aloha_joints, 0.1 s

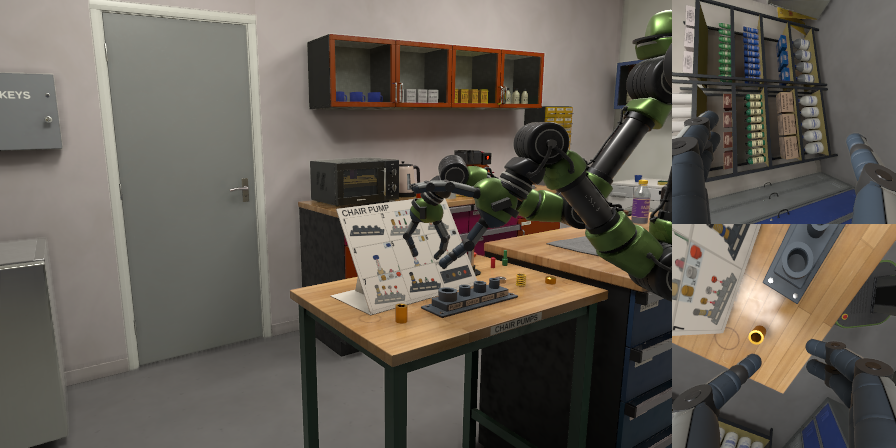R joints -23 26 88 -16 -78 -157, 634 -19 204, -1 -1 -100, -100 3 1, 45, tips 0 -32 145, 12 30 147, -12 30 147. L joints 23 2 138 1 -110 0, 528 412 367, 87 36 -34, -31 -14 -94, 126, tips 0 75 145, 12 -74 147, -12 -74 147. Torso joints 814. Base. Camera 351 1280 537, 39 -90 -19, -92 -39 -2
[0.409, 0.028, 2.415, 0.010, -1.917, -0.002, 1.00, 0.000, 0.075, 0.145, 0.012, -0.074, 0.147, -0.012, -0.074, 0.147, -0.401, 0.447, 1.542, -0.281, -1.354, -2.748, 0.36, 0.000, -0.032, 0.145, 0.012, 0.030, 0.147, -0.012, 0.030, 0.147, 0.814, 0.000, 0.000, 0.000]

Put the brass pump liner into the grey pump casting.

[0.409, 0.028, 2.415, 0.010, -1.916, -0.002, 1.00, 0.000, 0.075, 0.145, 0.012, -0.074, 0.147, -0.012, -0.074, 0.147, -0.380, 0.545, 1.224, -0.226, -1.106, -2.791, 0.36, 0.000, -0.032, 0.145, 0.012, 0.030, 0.147, -0.012, 0.030, 0.147, 0.814, 0.000, 0.000, 0.000]
